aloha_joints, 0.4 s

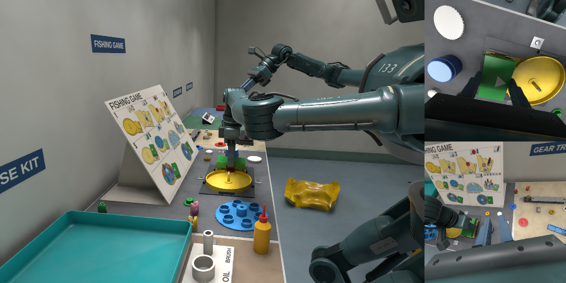R joints 84 66 -67 113 -98 61 17, 532 -225 242, 62 39 -68, 53 -85 -1, 17. L joints 80 2 -85 67 -102 90 -101, 503 -44 41, 1 1 -100, -24 97 0, 57. Torso joints 311. Base. Camera 253 786 374, 34 -89 -30, -93 -36 1
[1.395, 0.030, -1.483, 1.172, -1.778, 1.579, -1.760, 0.52, 1.460, 1.148, -1.171, 1.971, -1.714, 1.066, 0.297, 0.15, 0.311, 0.000, 0.000, 0.000]

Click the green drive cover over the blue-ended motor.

[1.381, 0.031, -1.493, 1.173, -1.790, 1.560, -1.764, 0.44, 1.460, 1.148, -1.171, 1.971, -1.714, 1.067, 0.297, 0.15, 0.310, 0.000, 0.000, 0.000]
